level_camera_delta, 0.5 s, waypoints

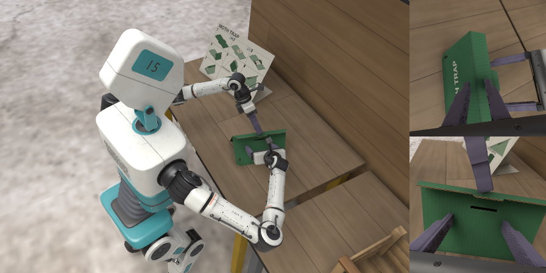R 239 1202 972, -14 57 81, 99 -1 17, 100. L 231 1131 1016, 42 88 -21, 16 -30 -94, 30. Base. Camera 1284, -1 76 65, 100 1 0

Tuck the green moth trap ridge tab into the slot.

R499462470529499506460 L502512496497500499501 B500500500
